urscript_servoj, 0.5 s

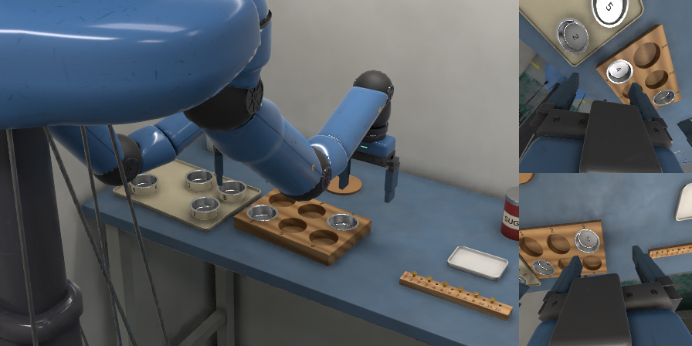R joints -4 40 62 0 -103 4, 658 -179 131, 0 0 -100, 0 -100 0, 94. L joints -16 28 81 0 -109 56, 577 74 122, 0 0 -100, 64 -77 1, 93. Torso joints 711. Camera -783 -821 1027, 74 47 -48, 53 -85 0
servoj([-0.0638, 0.6998, 1.0893, -0.0018, -1.7920, 0.0623]) # right
rq_move(0) # right
servoj([-0.2767, 0.4951, 1.4185, 0.0038, -1.9095, 0.9776]) # left
rq_move(2) # left
set_torso([0.711])

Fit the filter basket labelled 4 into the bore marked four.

servoj([-0.2638, 0.5020, 1.4375, 0.0049, -1.9408, 0.9645]) # left
rq_move(1) # left
